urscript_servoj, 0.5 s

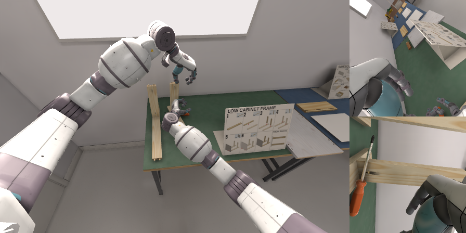R joints 40 10 -48 88 -50 -70 13, 796 -60 953, 53 -76 -37, 85 45 29, 23, tips 21 28 153, 22 89 155, 9 54 93. L joints 77 27 -54 98 -114 79 157, 730 -18 1192, 30 12 -95, -25 97 5, 38, tips 21 -29 153, 34 -87 155, 9 -87 154. Torso joints 557. Base. Head 2 46. Camera 124 3 1538, 70 3 -72, 4 -100 0
servoj([0.6928, 0.1743, -0.8460, 1.5320, -0.8642, -1.2213, 0.2275]) # right
rq_move(205) # right
set_thumb([0.021, 0.028, 0.153]) # right
set_index([0.022, 0.089, 0.155]) # right
set_middle([0.009, 0.054, 0.093]) # right
servoj([1.3503, 0.4665, -0.9338, 1.7120, -1.9896, 1.3832, 2.7445]) # left
rq_move(174) # left
set_thumb([0.021, -0.029, 0.153]) # left
set_index([0.034, -0.087, 0.155]) # left
set_middle([0.009, -0.087, 0.154]) # left
set_torso([0.557])
set_base([0.000, 0.000, 0.0000])
set_head([0.0365, 0.8016])

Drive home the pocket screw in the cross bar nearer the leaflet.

servoj([0.7142, 0.1808, -0.7077, 1.5890, -0.4149, -1.2759, 0.3146]) # right
set_thumb([0.022, 0.028, 0.153]) # right
set_index([0.023, 0.088, 0.155]) # right
set_middle([0.009, 0.054, 0.092]) # right
servoj([1.3544, 0.4650, -0.9330, 1.7098, -1.9848, 1.3910, 2.7456]) # left
set_thumb([0.021, -0.028, 0.153]) # left
set_base([0.000, 0.000, 0.0003])
